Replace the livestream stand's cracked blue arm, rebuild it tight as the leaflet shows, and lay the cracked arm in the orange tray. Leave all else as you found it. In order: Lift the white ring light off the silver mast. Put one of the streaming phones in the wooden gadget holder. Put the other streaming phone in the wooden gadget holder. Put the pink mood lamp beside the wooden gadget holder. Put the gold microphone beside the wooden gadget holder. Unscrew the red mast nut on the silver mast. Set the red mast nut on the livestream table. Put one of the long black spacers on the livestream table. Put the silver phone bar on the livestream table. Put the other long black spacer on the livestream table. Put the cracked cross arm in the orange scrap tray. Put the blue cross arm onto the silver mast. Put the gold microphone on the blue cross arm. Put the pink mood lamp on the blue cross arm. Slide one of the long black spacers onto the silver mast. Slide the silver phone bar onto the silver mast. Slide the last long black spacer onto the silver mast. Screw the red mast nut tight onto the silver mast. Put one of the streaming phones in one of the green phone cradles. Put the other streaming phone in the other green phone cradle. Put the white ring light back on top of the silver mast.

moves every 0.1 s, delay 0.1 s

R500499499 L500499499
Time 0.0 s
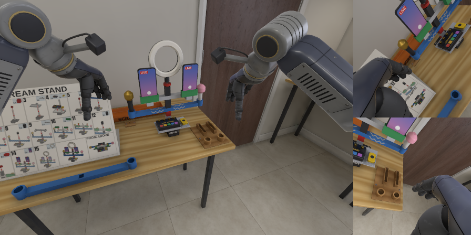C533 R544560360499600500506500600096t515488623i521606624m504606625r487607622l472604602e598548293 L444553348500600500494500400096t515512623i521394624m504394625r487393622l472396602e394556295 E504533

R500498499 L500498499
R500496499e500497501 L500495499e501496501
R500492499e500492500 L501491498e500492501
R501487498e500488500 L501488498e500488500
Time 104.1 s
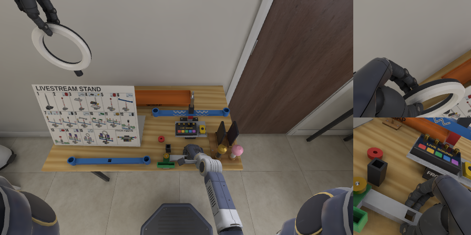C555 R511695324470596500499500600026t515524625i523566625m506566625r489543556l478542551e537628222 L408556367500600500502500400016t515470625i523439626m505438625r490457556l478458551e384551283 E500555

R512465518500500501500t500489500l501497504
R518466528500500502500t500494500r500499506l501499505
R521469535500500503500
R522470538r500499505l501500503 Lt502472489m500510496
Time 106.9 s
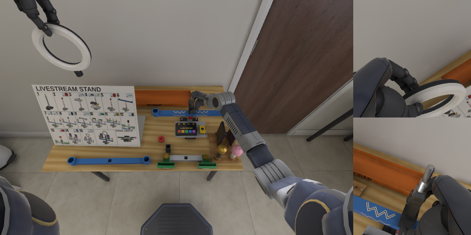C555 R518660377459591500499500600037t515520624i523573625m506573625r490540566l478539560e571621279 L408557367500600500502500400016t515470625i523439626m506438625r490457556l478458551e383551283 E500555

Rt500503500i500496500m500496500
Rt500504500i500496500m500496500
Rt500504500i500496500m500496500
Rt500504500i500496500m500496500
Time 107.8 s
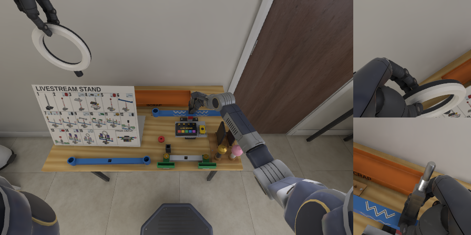C555 R518661377459591500499499600023t515526624i524565626m506565625r490540566l478539560e571622278 L408557367500600500502500400016t515470625i523439626m506438625r490457556l478458551e383551282 E500555

Rt502524492i499489496m499490495l501501497
Rm499489496r500500497
R501494499t502522493r500500497l501500498
R501484499i498489497l500500498
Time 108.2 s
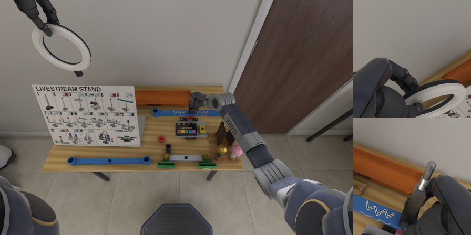C555 R518661377459591500499500600020t515529624i524564625m506564625r490540563l479540556e571622278 L408557367500600500502500400016t515470625i523439626m506438625r490457556l478458551e383551283 E500555

R501474499r500500497l500500498
R501466499
R501462499r500501497l500501498
R501461499
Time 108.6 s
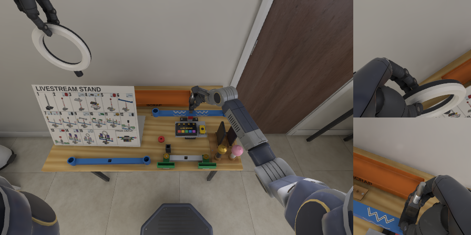C555 R518651377459591500499499600020t515529624i523564625m506564625r490540559l479540554e572620280 L408557367500600500502500400016t515470625i523439626m506438625r490457556l478458551e383551282 E500555

R501461499
R501462498r500501498l500501498e507487515
R501462498
R502462499
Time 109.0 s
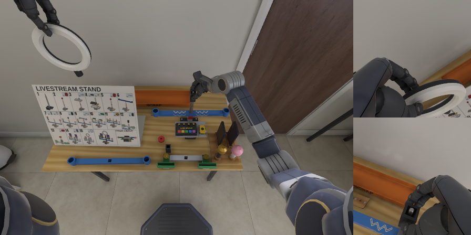C555 R518634377459591500499499600020t515529624i523564625m506564625r490541557l478541552e575616285 L408557367500600500502500400016t515470625i523439626m506438625r490457556l478458551e383551282 E500555

R499462498 Lt505472489m499512495
R495464496
R485480492
R473508486
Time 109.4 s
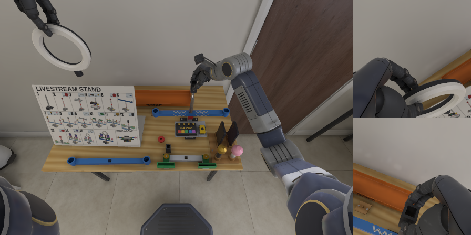C555 R517618376459591500499499600020t515529624i523564625m506564625r490542556l478542551e576611291 L408557367500600500502500400016t515470625i523439626m506439625r490457556l478458551e383551282 E500555

R466529483e487513491
R464536482e487515489
R465538482
R467539483
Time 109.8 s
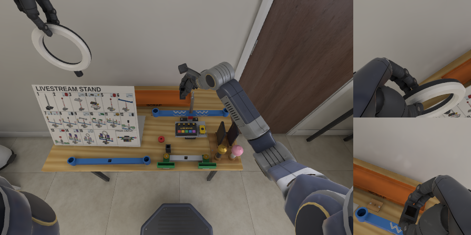C555 R504627370459591500499500600020t515529624i523564625m506564625r490542556l478542551e571615289 L408557367500600500502500400016t515470625i523439626m506439625r490457556l478458551e383551282 E500555

R468539484
R468540484
R468540484
R468540484
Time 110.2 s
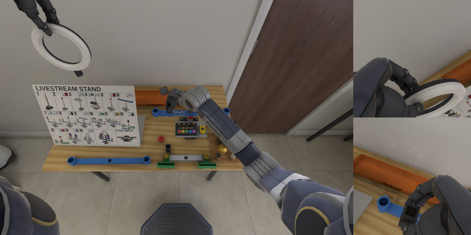C555 R489644363459591500499500600020t515529624i523564625m506564625r490542556l478542551e564621283 L408556367500600500502500400016t515470625i523439626m506439625r490457556l478458551e383551283 E500555

R468539484e486503497
R469539484e485501500
R469539484e483501501
R469539484
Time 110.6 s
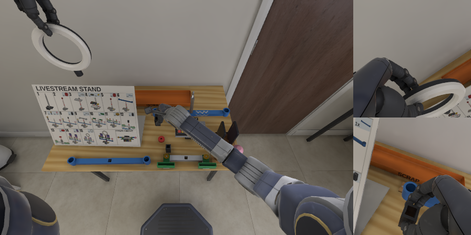C555 R474662357459591500499500600020t515529624i523564625m506564625r490542556l478542551e557623281 L408557367500600500502500400016t515470625i523439626m506439625r490457556l478458551e384551283 E500555

R473538486
R480536490
R488533494
R496528497
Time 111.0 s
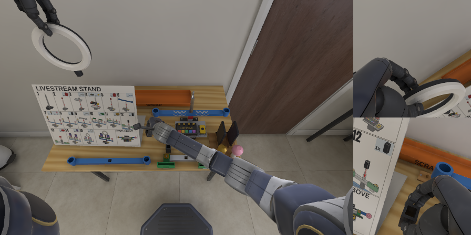C555 R462680351459591499499500600020t515529624i523564625m506564625r490542556l478542551e549623281 L408556367500600500502500400016t515470625i523439626m506439625r490457556l478458551e384551283 E500555

R500522499
R501516499
R501510499
hold
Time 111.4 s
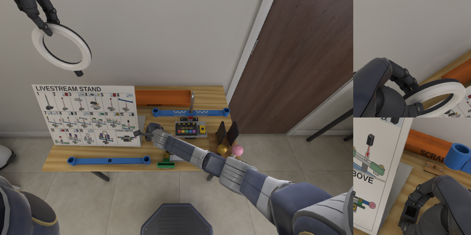C555 R461690350459591500499500600020t515529624i523564625m506564625r490542556l478542551e545623281 L408556367500600500502500400016t515470625i523439626m506439625r490457556l478458551e384551283 E500555

hold
hold
Rt502517495i499491497m500491496r500501500
Rt501506499i500497499m500497499
R501498499t500499500i500501500m500501500r500499500
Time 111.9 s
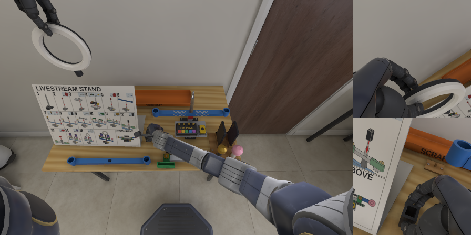C555 R461692350459591500499500600020t515529624i523564625m506564625r490542556l478542551e545622281 L408556367500600500502500400016t515470625i523439626m506439625r490457556l478458551e384551283 E500555

R501496499t500498500i500502500m500502500r500499500
R501488499t500497500i500503500m500503500
R501477499t500497500i500504500m500504500
R502466499t500489500i500512500m500512500r500500503l500499504e509499503
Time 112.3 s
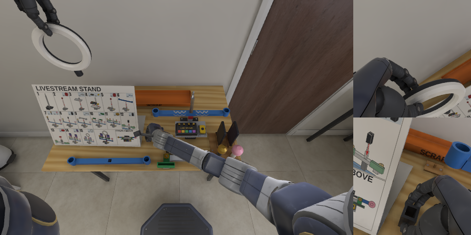C555 R461689350459591500499500600026t515526624i523567625m506567625r490541556l478542551e546623281 L408556367500600500502500400016t515470625i523439626m506439625r490457556l478458551e384551283 E500555

R502456499i500511500m500511500r500499503l500499503e510497505
R502450499t500492500r500499507l501498506e508497506
R502448499l501500503
R503448499l500500503
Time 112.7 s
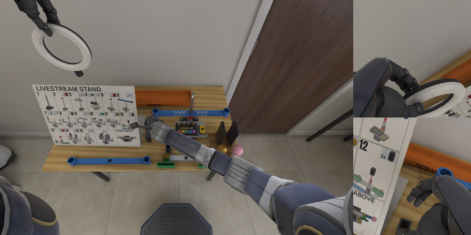C555 R461671350459591500499500600047t515516624i524578625m506578625r490540560l478540555e550623282 L408557367500600500502500400016t515470625i523439626m506439625r490457556l478458551e384551283 E500555

R503447500r500500502l500500502
R503447500r500500502 Lt503472490
R503448500r500500502e499487519
R509449503l501500501
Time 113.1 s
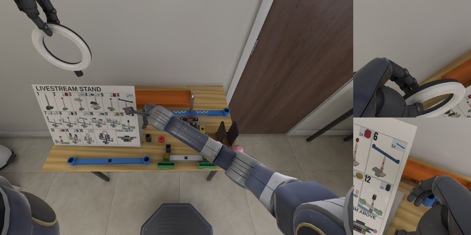C555 R462649351459591500499500600049t515514624i524579625m506579625r490540565l478540558e551620285 L408557367500600500502500400016t515470625i523439626m506439625r490457556l478458551e384551283 E500555

R517452507
R529463512
R539475516
R546487519
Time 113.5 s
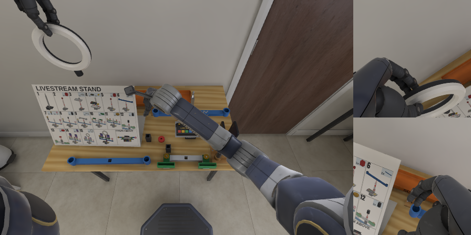C555 R469629354459591500499500600050t515514624i524579625m506579625r490540566l479540559e554616291 L408557367500600500502500400016t515470625i523439626m506439625r490457556l478458551e384551283 E500555

R548495520e524501496
R549499520e524501495
R548500520500500501500e521500494
R548501520
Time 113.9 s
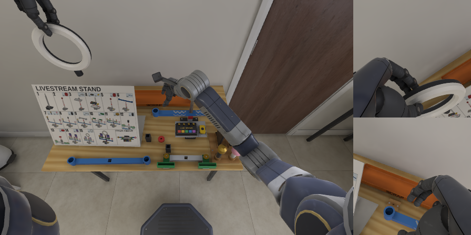C555 R489625363459591500499500600050t515514624i524579625m506579625r490540566l479540559e563616290 L408556367500600500502500400016t515470625i523439626m506439625r490457556l478458551e383551283 E500555

R548504520
R545513518
R539524516
R528535512
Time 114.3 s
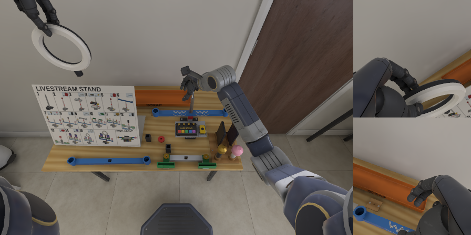C555 R509628372458591500499500600050t515514624i524579625m506579625r490540566l479540559e570617286 L408557367500600500502500400016t515470625i523439626m506439625r490457556l478458551e383551283 E500555

R518544506
R509549502e499509486
R504549500
R503545500
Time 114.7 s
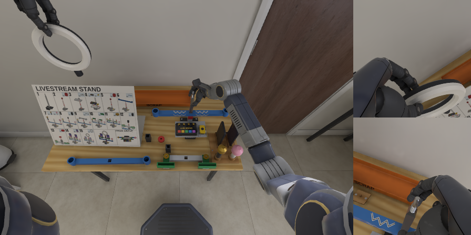C555 R518647376458591500499500600050t515514624i524579625m506579625r490540566l479540559e571621280 L408557367500600500502500400016t515470625i523439626m506439625r490457556l478458551e383551282 E500555

R502538500
R502527499
R501516499
R501507499
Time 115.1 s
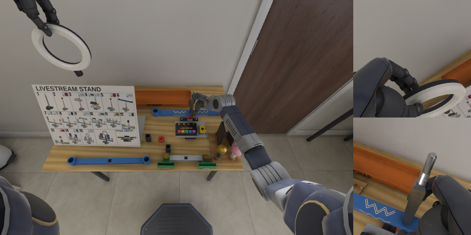C555 R519664377458591500499500600050t515514624i524579625m506579625r490540566l479540559e569623277 L408557367500600500502500400016t515470625i523439626m506439625r490457556l478458551e383551283 E500555

hold
hold
R501505499500500501500t500504500i500496500m500496500
R500510499t500505500i500495500m500495500
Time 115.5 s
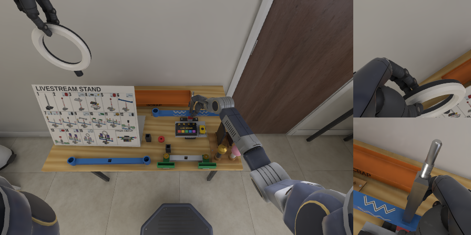C555 R519666377458591500499500600050t515514624i524579625m506579625r490540566l479540559e569623277 L408557367500600500502500400016t515470625i523439626m506439625r490457556l478458551e383551283 E500555

R500512499t500505500i500495500
R500510499t500504500i500495500m500495500
Rt500504500i500495500m500495500
R501501499t500504500i500496500
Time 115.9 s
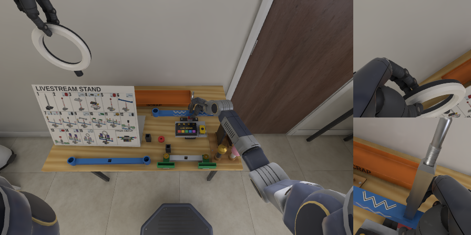C555 R518671377457590500499500600038t515519624i524573625m506573625r490540566l479540559e568623277 L408557367500600500502500400016t515470625i523439626m506439625r490457556l478458551e383551283 E500555

Rt500504500i500496500m500495500
Rt500504500i500496500m500496500
Rt500504500i500496500m500496500
Rt500504500i500495500m500495500
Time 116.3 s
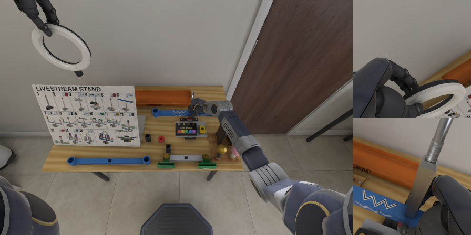C555 R518671377457590500499500600028t515524624i524567625m506567625r490540566l479540559e568623277 L408557367500600500502500400016t515470625i523439626m506439625r490457556l478458551e383551283 E500555

Rt500504500i500495500
Rt500501500i500499500m501500500
Rt501512497i499495498m500496498r500500499l500500499
Rt502524492i498490496m500490495r500500497l500500497
Rt503531488i498486495m499486494
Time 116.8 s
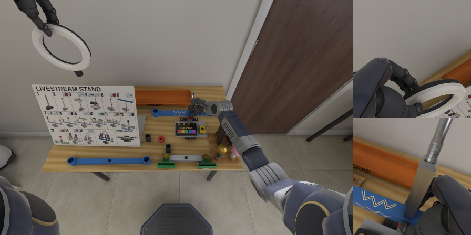C555 R519671377457590500499500600022t515527624i523564625m506564625r490540565l479540559e568623277 L408557367500600500502500400016t515470625i523439626m506439625r490457556l478458551e383551283 E500555

Rm499486494r500500497l500500498
Ri498485495m499485494r500500497l500500498
R501497499l501501498
R501488499r500500497l501501498
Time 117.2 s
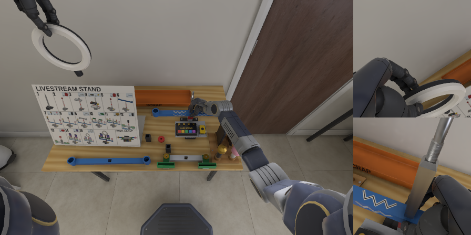C555 R518671377457590500499500600020t515529624i523564625m506564625r490540561l479540555e568623277 L408557367500600500502500400016t515470625i523439626m506439625r490457556l478458551e383551283 E500555

R501477499
R501468499r500500497l500500498
R501463498e507494507
R501460498r499501498l500500498
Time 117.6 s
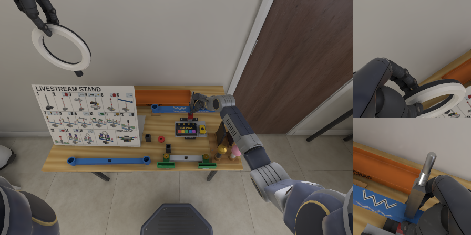C555 R519661377457590500499500600020t515529624i523564625m506564625r491540558l479541553e569623277 L408557367500600500502500400016t515470625i523439626m506439625r490457556l478458551e383551282 E500555

R502460499
R501461499
R502461499r500501499l500501499
R502460499
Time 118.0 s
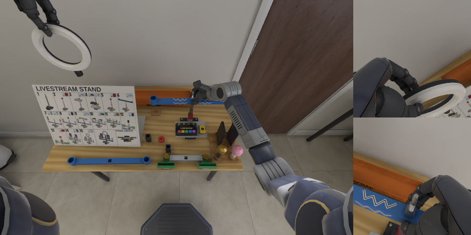C555 R519644377457590500499499600020t515529624i523564625m506564625r490541557l479541552e572620280 L408557367500600500502500400016t515470625i523439626m506439625r490457556l478458551e383551282 E500555

R502461499
R502461499r500502499
R501461499e507485518
R501460498500502500500
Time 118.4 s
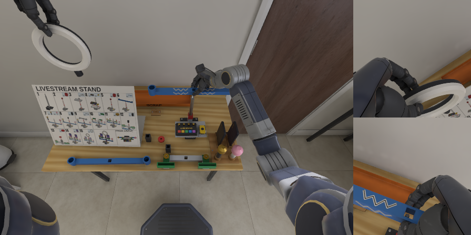C555 R519627377457590500499499600020t515529624i523564625m506564625r490543556l478542551e573616286 L408557367500600500502500400016t515470625i523439626m506439625r490457556l478458551e383551282 E500555

R501462498500504500500
R500471498500505501500
R501481498500504501500
R501490499500502500500
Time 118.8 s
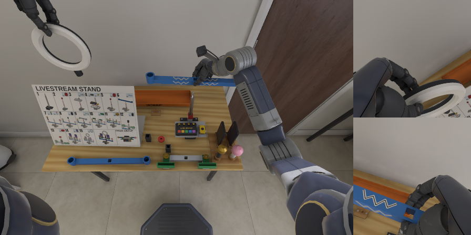C555 R519613376457590503505500600020t515529624i523564625m506564625r490543556l478542551e575611292 L408556367500600500502500400016t515470625i523439626m506439625r490457556l478458551e383551282 E500555

hold
hold
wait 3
R501500498
hold
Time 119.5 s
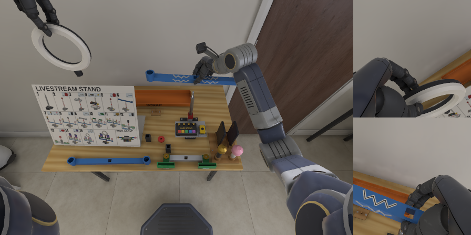C555 R519611377457590503506500600020t515529624i523564625m506564625r490543556l478542551e574610293 L408556367500600500502500400016t515470625i523439626m506439625r490457556l478458551e383551282 E500555

R502499498
hold
R501499498
hold
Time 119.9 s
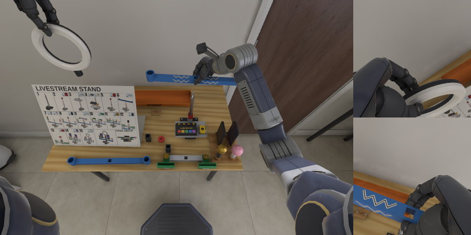C555 R519612376457590503506500600020t515529624i523564625m506564625r490543556l478542551e575610293 L408556367500600500502500400016t515470625i523439626m506439625r490457556l478458551e383551282 E500555

B503502504
B510507514
B521514529
B531521543
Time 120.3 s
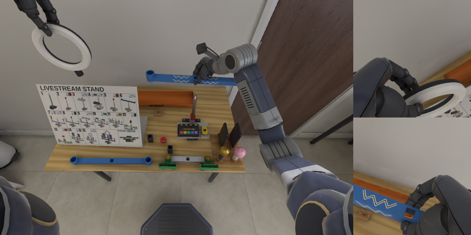C555 R519611377456590503506499600020t515529624i523564625m506564625r490543556l478542551e574610293 L408556368499600500502500400016t515470625i523439626m506439625r490457556l478458551e383551284 E500555

B538527554
B542531560
B543532562
B541530559
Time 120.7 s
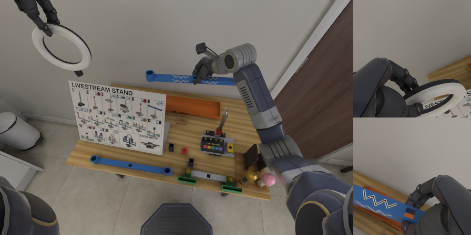C555 R519612377457590503506500600020t515529624i523564625m506564625r490543556l478542551e577610288 L408557367500600500502500400016t515470625i523439626m506439625r490457556l478458551e386551282 E500555

B536527552
B529521542
B520514529
Lt505471489i498517493 B509506514
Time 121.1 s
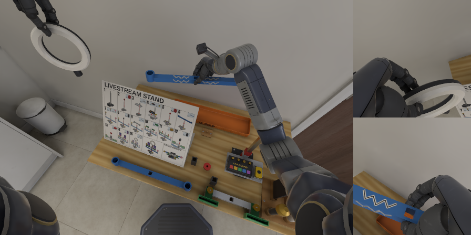C555 R520612375457590503506500600020t515529624i523564625m506564625r490543556l478542551e576610291 L408557366500600500502500400016t515470625i523439626m506439625r490457556l478458551e385551281 E500555

hold
hold
hold
hold
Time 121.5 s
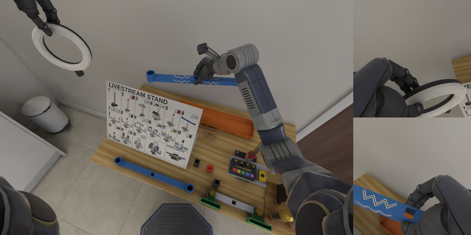C555 R519611376457590503506499600020t515529624i523564625m506564625r490543556l478542551e574610293 L408556367500600500501500400016t515470625i524440626m506439625r490457556l478458551e383551283 E500555

hold
hold
hold
Rt502528489i499485495m499484493
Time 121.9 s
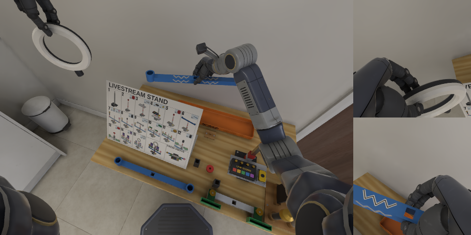C555 R519612376457590503506500600020t515529624i523564625m506564625r490543556l478542551e575610292 L408557367500600500502500400016t515470625i524440626m506439625r490457556l478458551e384551282 E500555

hold
hold
R503506500500501500500
R506516501500502500500
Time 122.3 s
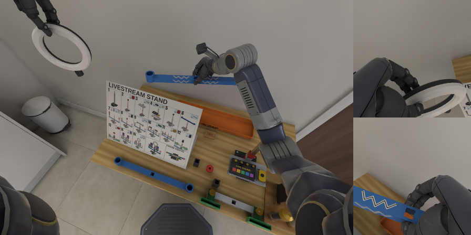C555 R519612377457590503506499600020t515529624i524564625m507564625r490543556l478542551e574610293 L408556367500600500502500400016t515470625i524440626m506439625r490457556l478458551e383551283 E500555

R512528501500503500500
R517537501501504500500
R520543502501505500500
R519544502501505500500
